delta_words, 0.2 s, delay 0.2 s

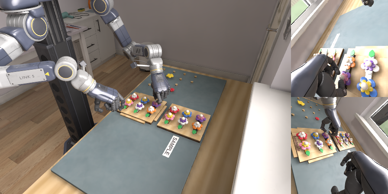R -153 487 570, 0 100 0, 99 0 11, 39, tips 15 9 115, 15 84 117, 6 43 74, -10 41 66, -22 39 60. L 41 559 711, 0 100 0, -28 0 96, 8, tips 18 -30 107, 18 -60 108, 7 -45 62, -10 -43 56, -22 -41 51. Base. Camera 614, -2 60 80, 100 3 0

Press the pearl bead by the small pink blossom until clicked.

R right 0 open 1t499500500i500500500m500500500r500500500l501500500 L left 2 up 30 away 2 tipnear 8 ccw 2 open 4t499501500i499494500m500501509r500501505l500502504 B500500500
